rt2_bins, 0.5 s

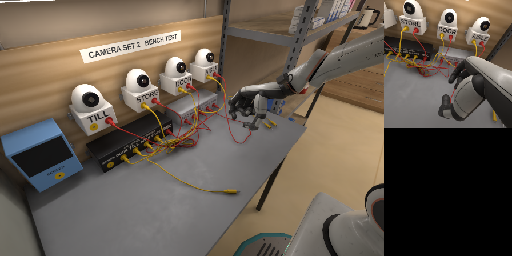R 498 -107 931, 10 37 -92, 97 -26 0, 23, tips 24 36 154, 24 97 157, 9 62 105, -14 57 94, -30 56 84. Base. Camera 240 401 1344, 55 -55 -63, -71 -71 0

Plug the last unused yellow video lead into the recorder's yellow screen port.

0 117 36 103 127 127 197 213 128 128 128 128 128 128 128 128 128 128 128 128 128 128 128 128 128 128
